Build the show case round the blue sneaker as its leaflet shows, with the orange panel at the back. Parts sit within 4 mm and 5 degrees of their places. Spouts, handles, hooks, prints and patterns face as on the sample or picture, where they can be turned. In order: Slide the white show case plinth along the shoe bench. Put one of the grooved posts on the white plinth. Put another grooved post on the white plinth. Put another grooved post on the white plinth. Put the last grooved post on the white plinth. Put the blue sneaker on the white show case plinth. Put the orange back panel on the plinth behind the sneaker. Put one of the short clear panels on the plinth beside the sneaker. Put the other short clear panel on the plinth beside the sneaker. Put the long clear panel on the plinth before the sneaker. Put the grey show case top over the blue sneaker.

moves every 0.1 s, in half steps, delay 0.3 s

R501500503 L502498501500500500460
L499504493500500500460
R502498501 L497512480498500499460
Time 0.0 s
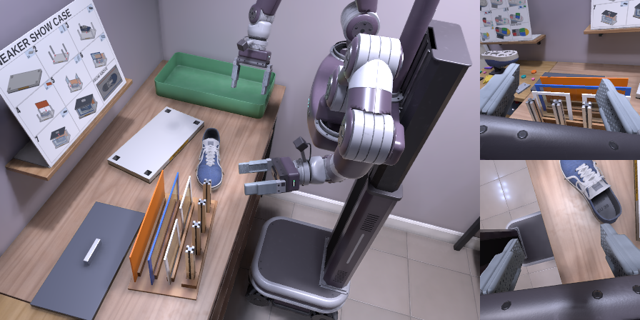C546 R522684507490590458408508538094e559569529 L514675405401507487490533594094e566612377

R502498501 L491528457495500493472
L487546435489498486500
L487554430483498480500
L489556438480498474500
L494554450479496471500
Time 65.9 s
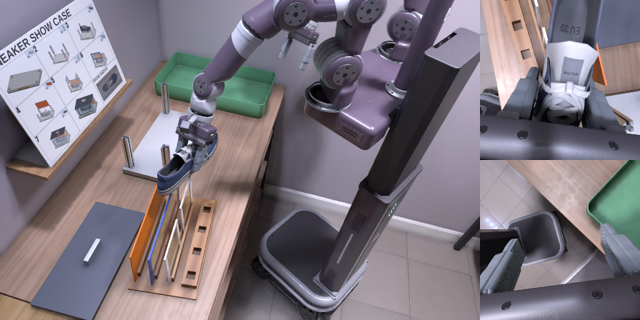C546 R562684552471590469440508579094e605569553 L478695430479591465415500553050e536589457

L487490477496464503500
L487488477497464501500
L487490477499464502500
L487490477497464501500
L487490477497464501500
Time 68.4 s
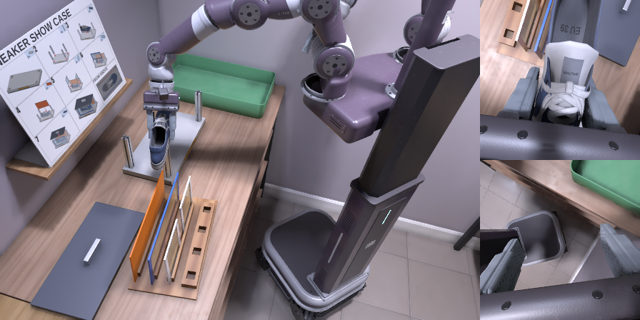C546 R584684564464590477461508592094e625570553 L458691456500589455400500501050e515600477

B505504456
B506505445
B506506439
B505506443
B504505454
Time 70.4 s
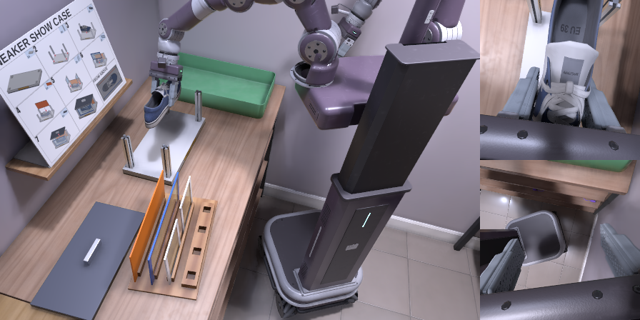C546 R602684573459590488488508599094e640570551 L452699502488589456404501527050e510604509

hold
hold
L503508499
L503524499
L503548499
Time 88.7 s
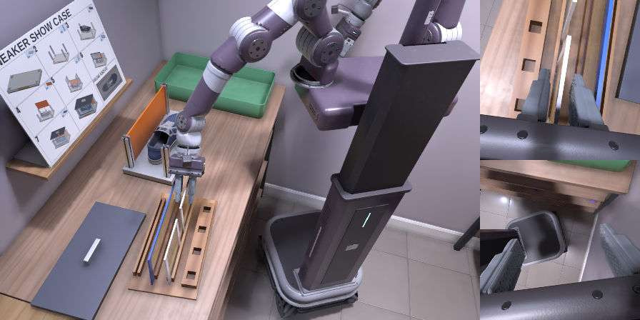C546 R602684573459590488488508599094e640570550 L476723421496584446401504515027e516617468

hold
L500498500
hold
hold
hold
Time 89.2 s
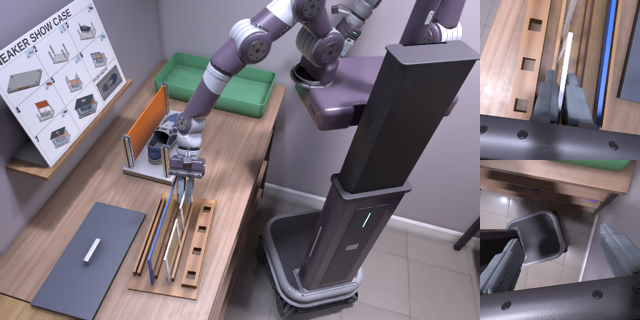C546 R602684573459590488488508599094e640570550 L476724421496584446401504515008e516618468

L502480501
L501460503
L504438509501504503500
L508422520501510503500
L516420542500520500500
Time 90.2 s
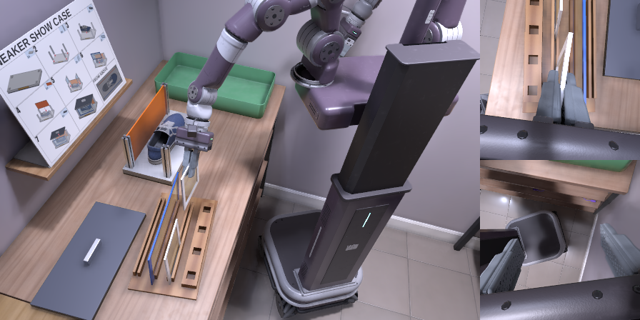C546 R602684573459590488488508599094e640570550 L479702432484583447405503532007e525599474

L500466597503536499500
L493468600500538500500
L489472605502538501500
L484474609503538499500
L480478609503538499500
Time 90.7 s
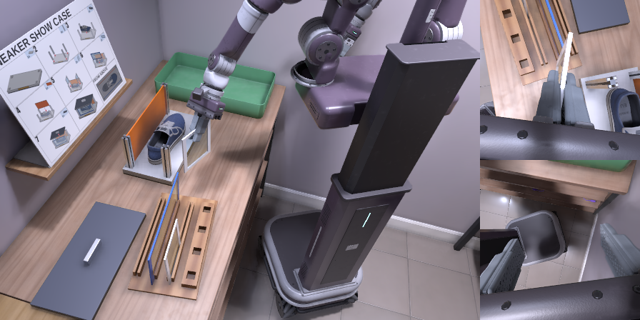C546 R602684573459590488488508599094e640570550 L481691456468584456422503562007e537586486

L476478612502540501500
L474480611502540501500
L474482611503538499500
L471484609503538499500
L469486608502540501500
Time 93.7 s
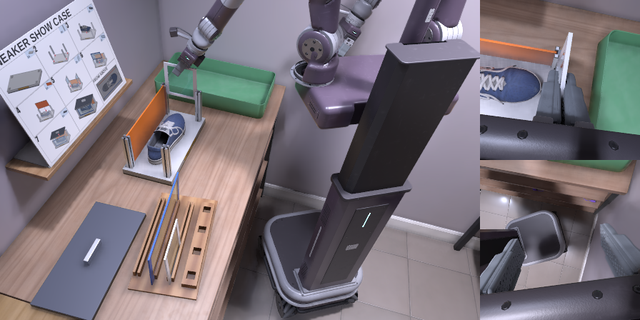C546 R602684573459590488488508599094e640570550 L459696545449584515528500596007e526592514

L504540497
L504540497
L503538499
L503538499
L504536497
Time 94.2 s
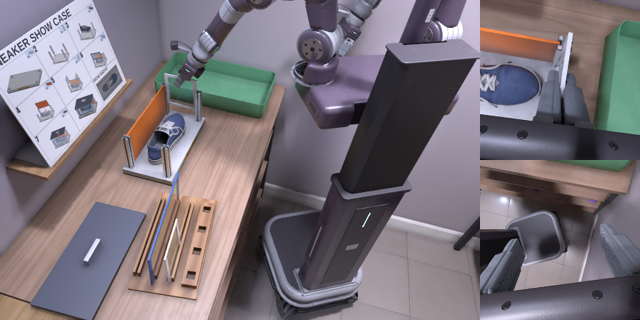C546 R602684573459590488488508599094e640570550 L459708545449584515528500596007e525603514

L504530497e496530503
L504522497e493518505
L503510499e495510504
L504502497
hold
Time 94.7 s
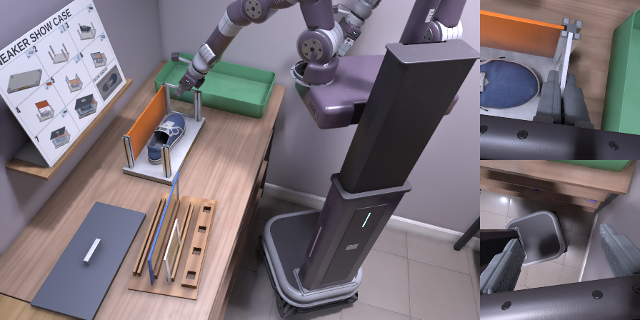C546 R602684573459590488488508599094e640570550 L459719545449584515528500596007e525613514

hold
L501502498500500500519
hold
hold
hold
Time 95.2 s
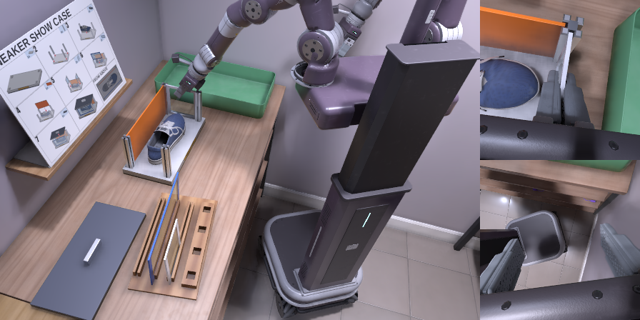C546 R602684573459590488488508599094e640570550 L459719545448584515528500596013e524614514

L503494499
L503480499
L501462498
L503440495500498500500
L504424484500494500503
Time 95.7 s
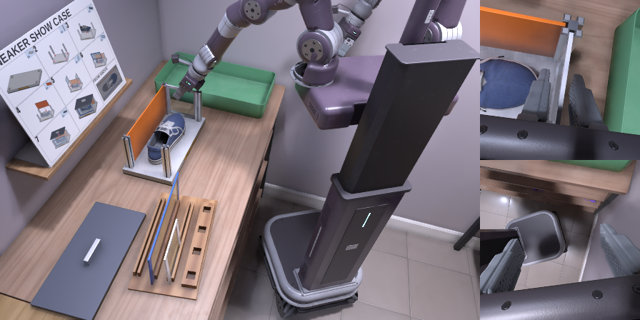C546 R602684573459590488488508599094e640570550 L459719545449584515528500596026e524615514

L506426458500488500500
L508438428500478500500
L509456404500470500500
L510472388499466502500e516468461
Re499498502 L512484380497464501500e508472463
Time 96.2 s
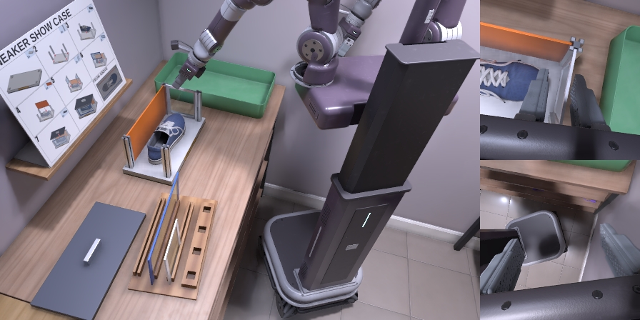C546 R602684573459590488488508599094e640570550 L459703539447584512522500598029e526600512

Re501500498 L513490379498464499500e500476464
Re502502496 L512498380498464499500e495484466
Re502500496 L512500380497462501500e491488466
Re502500496 L512502380497464501500e489492465
L513504379497464501500
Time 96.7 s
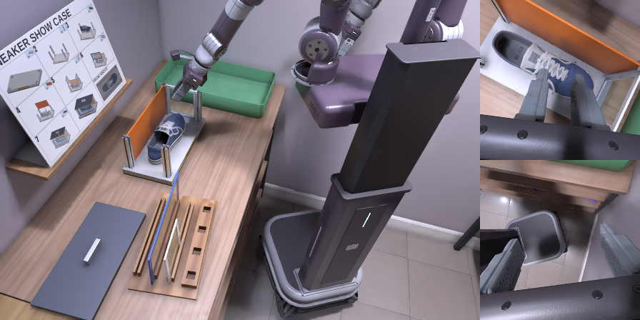C546 R602684573459590488488508599094e640570550 L462697509446584495491500600029e530591502

L514506381497464501500
L515506379497464501500
L514508381497464501500
L516508382498464499500
L517508380498464499500
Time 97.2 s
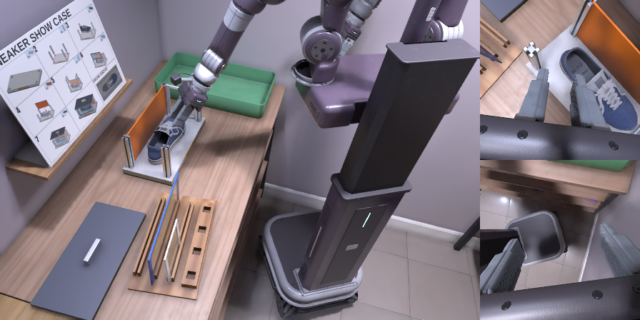C546 R602684573459590488488508599094e640570550 L464698477450584477459501591029e529589491

L514508381497464501500
L516508382497464501500
L516508382497464501500
L515510384498462499500
L513510383498462499500
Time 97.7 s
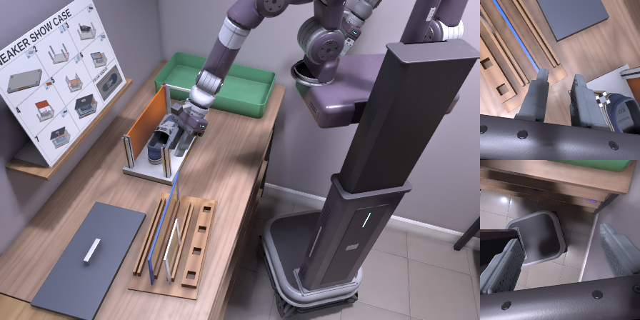C546 R602684573459590488488508599094e640570550 L467701446460583462432501574029e525592479

L512512385496464498500
L511514387496466500500
L509514387497466501500
L507514386498466499500
L506516388498466499500
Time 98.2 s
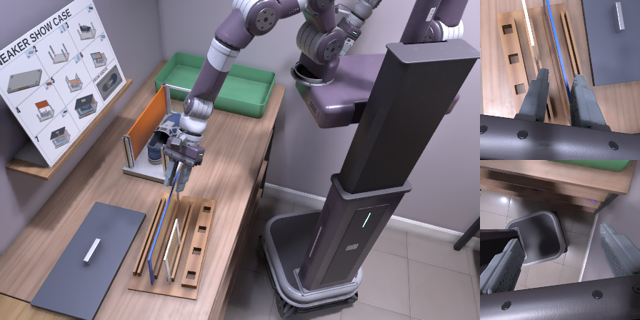C546 R602684573459590488488508599094e640570550 L470704415476583450412503548029e517596464

L504518396497468501500
L503514420497476501500
L502508449498484499500
L503502477
L503498495499498502500
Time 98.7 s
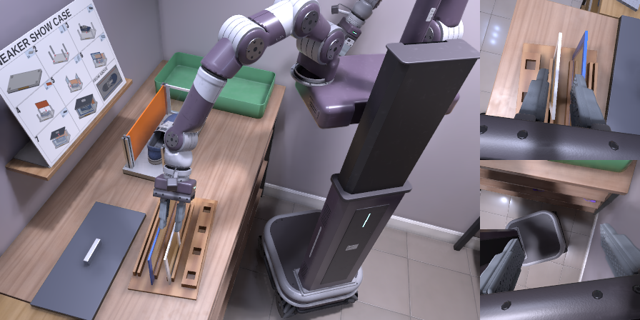C546 R602684572459590488488508599094e640570550 L470709386492583444402504519029e510606447

hold
hold
Re503506490 L500512500
L500528500
L502542501
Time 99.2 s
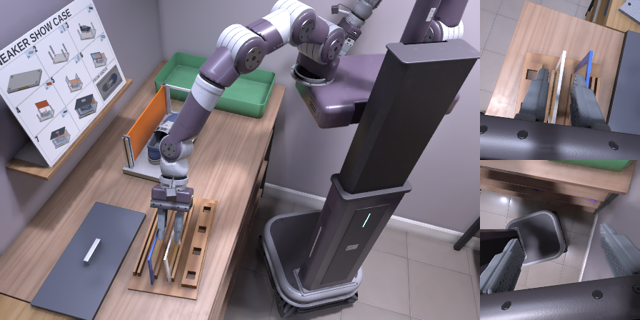C546 R602684573459590488488508599094e640570550 L471710381495583444401504514029e509610443

L500548500
L501548503498500499500
L501534503
L502516501
L502504501
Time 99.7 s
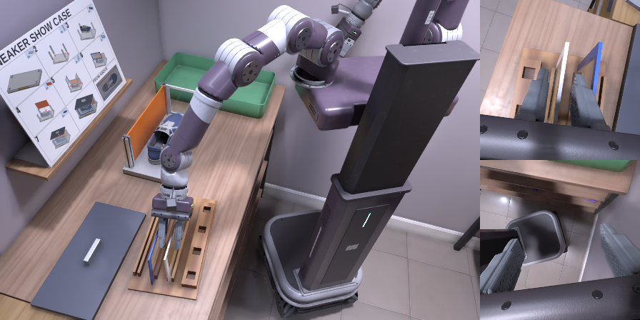C546 R602684572459590488488508599094e641571548 L470720381495583444401504514029e508618442

hold
L501496503499500502471
hold
L502498501
hold
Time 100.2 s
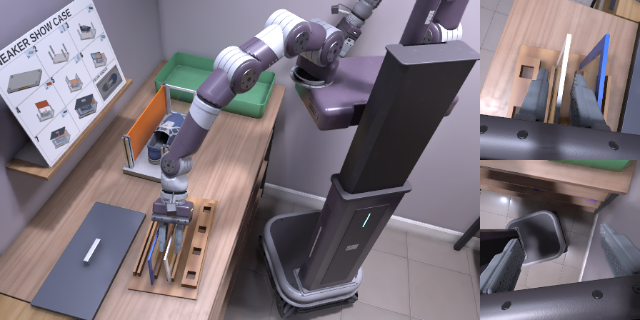C546 R602684572459590488488508599094e641571548 L470724381495582443401504514029e508623442

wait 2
L502482501
L501464503500502500500
L503438506500508500500
L509418514500516500500
L514408521502526501500
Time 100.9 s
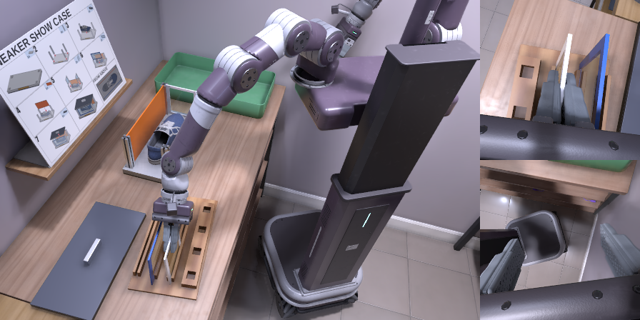C546 R602684572459590488488508599094e641571548 L470723381495582443401504514007e508621442

L514412530502534501500
L510418537500536500500
L507426544500536500500
L503438551503534499500
L498444560503536499500
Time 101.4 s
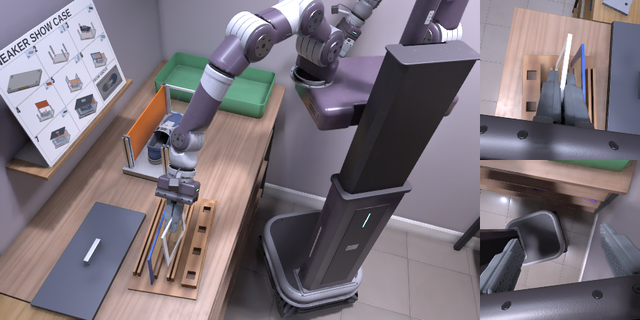C546 R602684572459590488488508599094e641571548 L472702385483582445406503533007e515601446

L492452568500536500500
L487460574502536501500
L481466580502536501500
L476472586502536501500
L468478592502538501500
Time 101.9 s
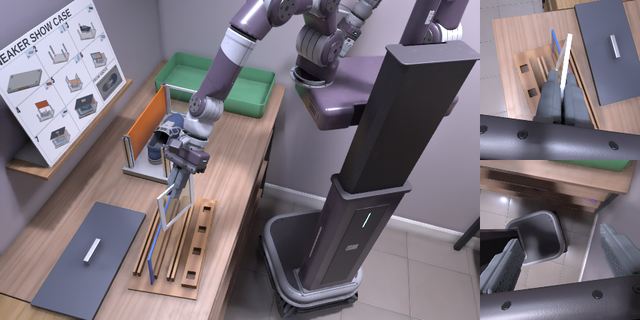C546 R602684572459590488488508599094e641571548 L471686400466582454422502562007e526585455

L462484595502536501500
L456486599502536501500
L451488599503536499500
L449490600502538501500
L448494597502538501500
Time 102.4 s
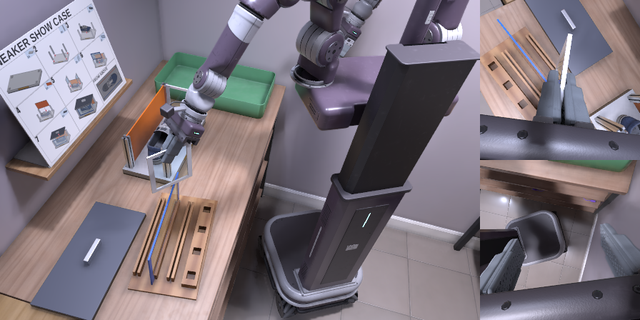C546 R602684573459590488488508599094e641571548 L463679423452582469446501584007e530580466

L448496592502538501500
L451498587502538501500
L455498578502538501500
L462500568502536501500
L469504560504536502500
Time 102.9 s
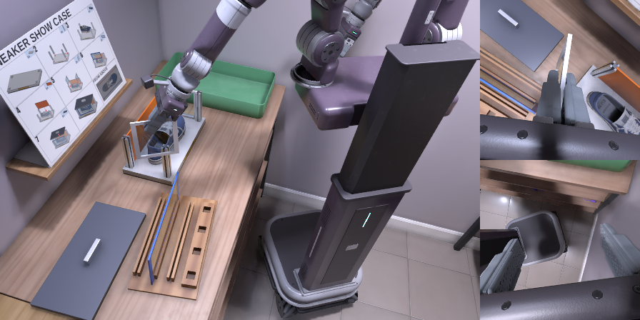C546 R602684573459590488488508599094e641571548 L450677449445583487477500597007e526578473

L473504552502536501500
L479506541502536501500
L485510533502532501500
L493518519502522501500
L498520508500510500500
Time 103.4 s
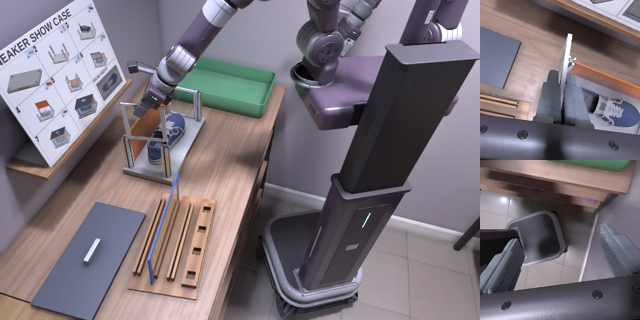C546 R602684573459590488488508599094e641571548 L439679467444583507511499599007e519581476

L501512503
hold
L503498499
hold
hold
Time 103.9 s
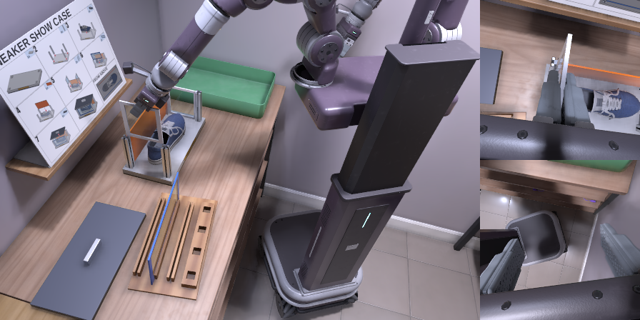C546 R602684573459590488488508599094e641571548 L437683471446583517527498596007e516586475

L504498497499500502500
L505498496
L504496497499500502500
hold
hold
hold
